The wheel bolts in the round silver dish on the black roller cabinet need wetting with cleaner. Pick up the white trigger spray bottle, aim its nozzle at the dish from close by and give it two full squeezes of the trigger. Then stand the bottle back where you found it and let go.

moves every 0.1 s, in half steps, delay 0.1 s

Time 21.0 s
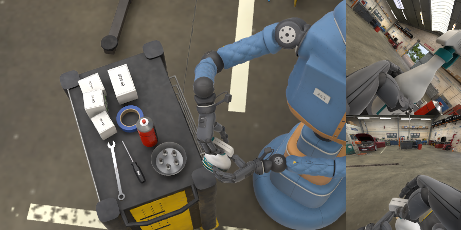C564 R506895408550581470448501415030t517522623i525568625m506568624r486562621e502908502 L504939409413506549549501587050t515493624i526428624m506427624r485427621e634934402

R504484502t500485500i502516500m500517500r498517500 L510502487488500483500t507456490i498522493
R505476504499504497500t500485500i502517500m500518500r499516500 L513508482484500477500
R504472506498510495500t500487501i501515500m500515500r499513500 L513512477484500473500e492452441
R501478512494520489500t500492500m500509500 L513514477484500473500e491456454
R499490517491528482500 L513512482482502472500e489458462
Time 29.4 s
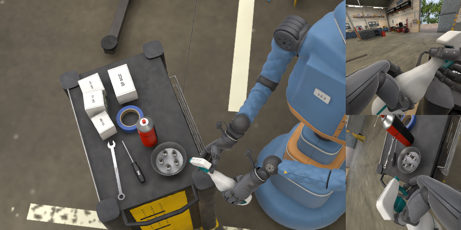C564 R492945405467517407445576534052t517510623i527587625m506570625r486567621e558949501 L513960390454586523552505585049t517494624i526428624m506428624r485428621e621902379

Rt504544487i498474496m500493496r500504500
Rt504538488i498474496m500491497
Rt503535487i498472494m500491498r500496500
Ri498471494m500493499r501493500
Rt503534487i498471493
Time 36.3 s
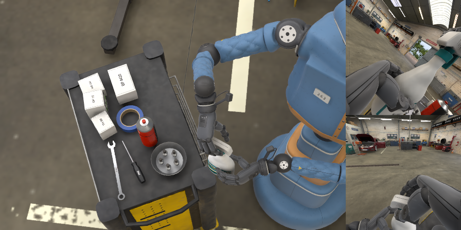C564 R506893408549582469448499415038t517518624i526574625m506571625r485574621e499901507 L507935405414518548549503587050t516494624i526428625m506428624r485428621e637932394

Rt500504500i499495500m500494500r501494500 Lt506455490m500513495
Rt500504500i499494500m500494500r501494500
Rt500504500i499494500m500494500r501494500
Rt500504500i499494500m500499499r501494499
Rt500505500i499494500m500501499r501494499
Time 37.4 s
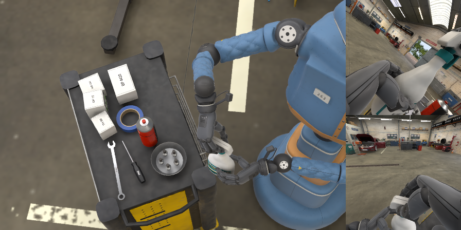C564 R506893408549582469448499415018t517528623i525562625m506562624r486559621e499901507 L507935405414517548549503587049t516494624i526428625m506428624r485428621e637932394

hold
Rr500494498
hold
L504496502t505466495i499516496m500510497r500504499
R505494503 Lt502488500i500506499m500503499r500502500
L504494500t500501500i500499500m500499500r500499500
R504492502 L504492500t500501500m500499500r500499500
Lt501501500i500498500m500498500r500498500
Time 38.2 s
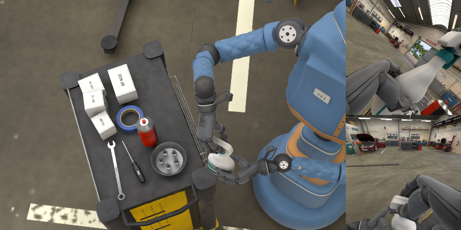C564 R506893408549582469448499415018t517527623i525561625m506562625r486559621e499901507 L507935405414517548549503587052t516496624i526428625m506427624r485427621e637932394

R504490500 L504496500t501501500i500498500m500498500r500497500
R504488500 Lt501503500i501492500m500493500r499493500
R504486502 L510496498t501504499i501486500m500487500r499486500
R501488503499502502500 L519496493t500507499i502483500m500483500r499483500
R497490512499506502500 L530494488t500510499i502483500m500481500r498481500
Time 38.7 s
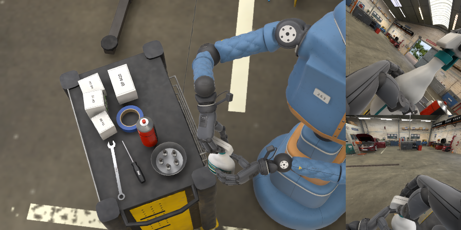C564 R506893408549582469448499415018t517527623i525561625m506562625r486559621e499901506 L507934405414517548549503587064t517499623i527419625m506420624r484419621e637931394

R489492524500512500500 L539492483t500507500i501487500
R474496545500522500500t506539482r500493497 L549488476t500502501m500492500e539494463
R460496565500532500500 L552486474e543492460
R448498582500542500500e512486596 L549486475e540494466
R443502593500546500500 L542490480e534496474
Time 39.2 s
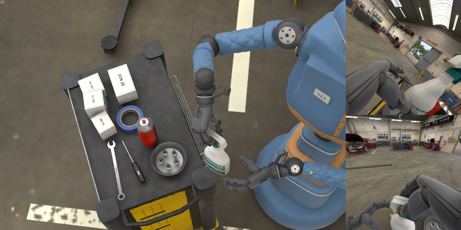C564 R500893416543581461435499424018t517527623i525561625m506562625r486559621e499900518 L518932399414517548549503587091t517508623i528400625m506400624r483400621e647931386

R446502592500546500500e526488594 L531492486
R448500588500546500500e533516566 L520494490
R445502589500548500500e538536547 L511496494
R441504592500550500500
R441504594500550500500
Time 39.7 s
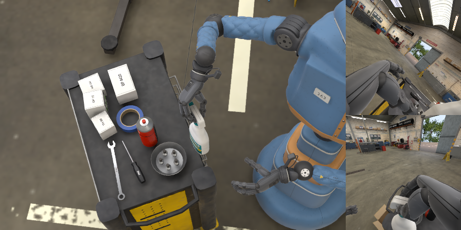C564 R484896440523581446409499459018t517527623i525561625m506562625r486559621e507901541 L524931396414517548549503587090t517507624i528400625m506400624r483400621e653930381

R442504594502550501500 L504496502
R443502593502550501500
R444502591501550498500e526518521
R442504590501550498500e522512524
R442504590500550500500e519510516
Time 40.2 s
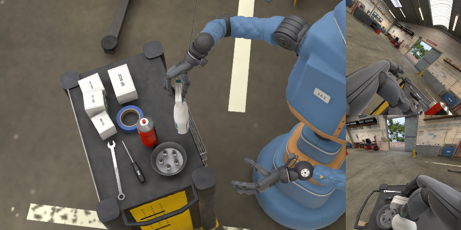C564 R466898464497580441400499505018t517527623i525561625m506562625r486558621e517911547 L524931396414517548549503587090t517507624i528400625m506400624r483400621e654930381

R442504590500550500500e514510509
R444504591500550500500e510506507
R445506589501548498500e505502504
R446506583501548498500e500498504
R452514568500540500500e500498500
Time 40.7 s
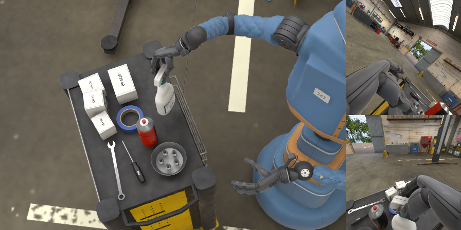C564 R449901488472580447412500548018t517527623i525561625m506562625r486558621e521913550 L524931396414517548549503587090t517507624i528400625m506400624r483400621e654930381

R461520550502530501500e501502498
R471526528502520501500e502506496
R482528509500510500500e502506496
R493522501e503506499
R498510499
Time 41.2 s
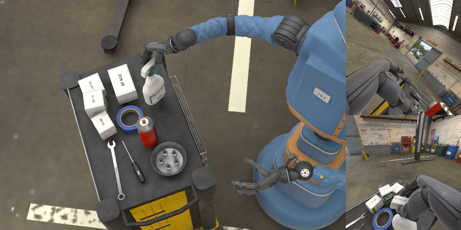C564 R437909500460580456427500568018t517527623i525561625m506562625r486558621e522914550 L524931396414517548549503587090t517507624i528400625m506400624r483400621e654930382

hold
hold
R506492501
hold
Rt507539483m500486494
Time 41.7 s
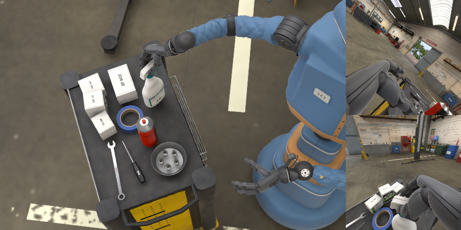C564 R436911500460580456427500568018t517527623i525561625m506562625r486558621e522915550 L524931396414517548549503587090t517507624i528400625m506400624r483400621e654930381

hold
hold
R504490500
hold
hold
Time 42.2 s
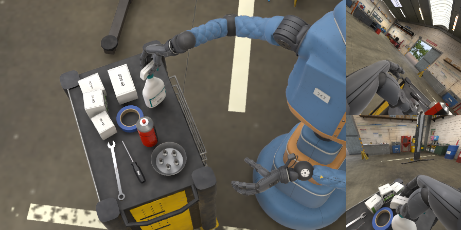C564 R436911499460580456427500568018t518527623i525561625m506561624r486557621e522915550 L524931396414517548549503587090t517507624i528400625m506400624r483400621e654930381

hold
R508494506
R513498510
R517506515499498502500
R521512521499494502500
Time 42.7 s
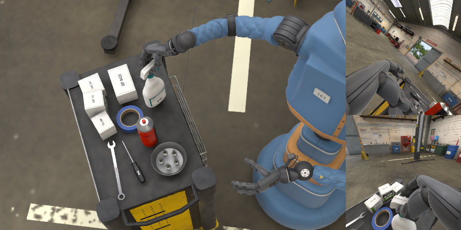C564 R437912500460580456427500568018t518527623i525561625m506561624r486557621e523916550 L524931396414517548549503587090t517507624i528400625m506400624r483400621e654930381

R523516522
R520516518499496502500
R515514511
R510508507t505539482m500487494
R505502503
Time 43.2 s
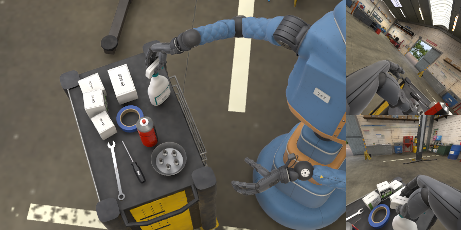C564 R441918505460580454424500565018t518527623i525561625m506561624r487557621e532922552 L524931396414517548549503587090t517507624i528400625m506400624r483400621e654930381

R504500502
hold
hold
R504502502t502521493i499488496m500493497r500498499
Rt499500500i500499500m500499500r500500501
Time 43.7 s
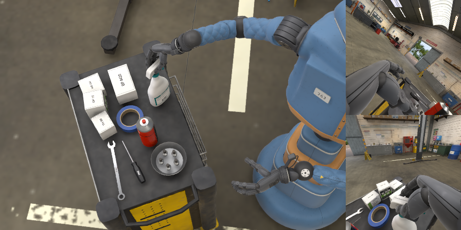C564 R441919505460579454424499565018t518527623i525561625m506561624r487557621e533922552 L524931396414517548549503587090t517507624i528400625m506400624r483400621e653930381

Rt500499500i500501500m500501500r500501500
R505500503t500499500i500502500m500502500r500502500
Rt500499500i500502500m500502500r500503499
R506496501t500498500i500503500m500503500r500503500
R507488503t499494500i501508500m500508500r499512500
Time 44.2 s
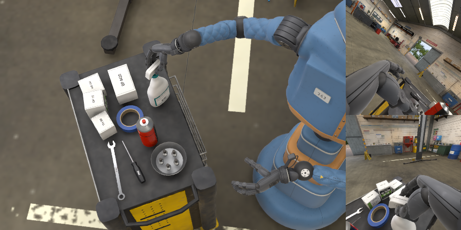C564 R441919505460579454424500565024t518524624i525564625m506564625r486560620e533922552 L524931396414517548549503587090t517507624i528400625m506400624r483400621e653930381

R508480506t499490500i501513500m500513500r499513500e497490507
R514470513499498502500t499487500i502516500m500517500r499516501
R521460521496498503500t499485500i502517500m500518500r498519501
R530450530493500506500t499484500i502517500m500518500r498517501
R536444537491500509500t500486500i501515500m500515500r498517500
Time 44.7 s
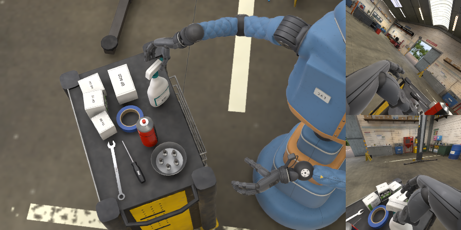C564 R444912509459578452424500565060t517508624i527585625m506585625r484582622e534921554 L524931396414517548549503587090t517507624i528400625m506400624r483400621e653930382

R538446538488500512500r499512499
R534452536486500511500
R525466527489500508500
R517478517495500506500e514506504
R510488507e508502506
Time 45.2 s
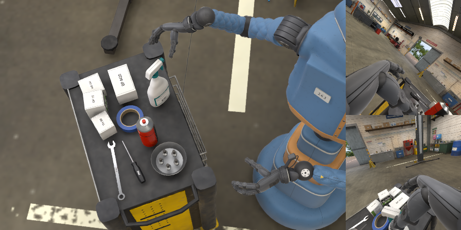C564 R452900517453569445424499565084t517496624i528597625m506597625r483597621e540925554 L524931396414517548549503587090t517507624i528400625m506400624r483400621e653930381

R505492503499500502500
hold
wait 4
R503498499
hold
hold
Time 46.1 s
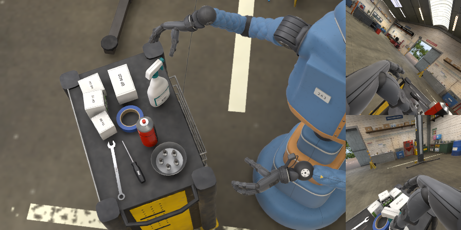C564 R452900517452568445424499565084t517496624i528597625m506597625r483597621e541926555 L524931396414517548549503587090t517507624i528400625m506400624r483400621e653930381

hold
hold
hold
hold
hold
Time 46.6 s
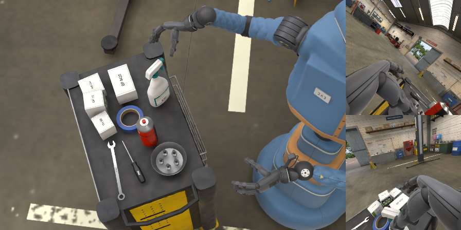C564 R452900517452568445424499565084t517496624i528597625m506597625r483597621e541926555 L524931396414517548549503587090t517507624i528400625m506400624r483400621e653930381

hold
hold
hold
hold
hold
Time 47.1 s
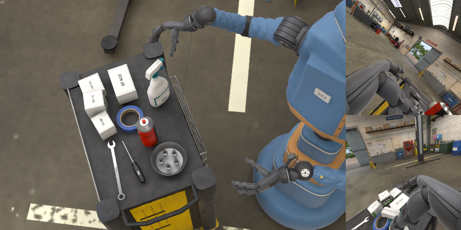C564 R452900517452568445424499565084t517496624i528597625m506597625r483597621e541926555 L524931396414517548549503587090t517507624i528400625m506400624r483400621e653930381

done
